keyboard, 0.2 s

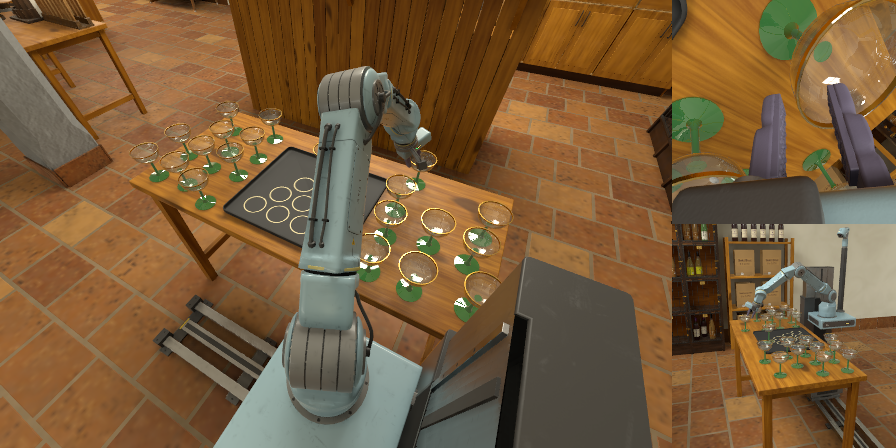R 241 585 755, 33 92 20, 78 -39 48, 27. Base. Camera 705, 0 76 64, 100 0 0

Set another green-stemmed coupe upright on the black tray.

> d8 f19 w4
